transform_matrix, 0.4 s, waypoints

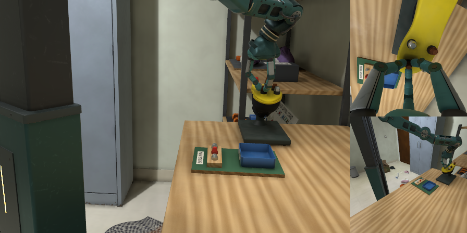R 619 -105 1005, 11 -2 -99, 43 -90 6, 11, tips 0 -14 152, 12 7 153, -12 7 152. Base. Camera -434 -690 1207, 71 66 -25, 68 -73 1
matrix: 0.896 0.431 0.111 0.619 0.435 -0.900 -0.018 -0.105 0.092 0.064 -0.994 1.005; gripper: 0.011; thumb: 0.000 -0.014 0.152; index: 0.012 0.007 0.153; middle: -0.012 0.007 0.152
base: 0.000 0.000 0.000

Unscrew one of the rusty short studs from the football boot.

matrix: 0.903 0.415 0.112 0.619 0.419 -0.908 -0.020 -0.105 0.093 0.065 -0.993 1.007; gripper: 0.014; thumb: 0.000 -0.015 0.152; index: 0.013 0.007 0.153; middle: -0.013 0.007 0.152
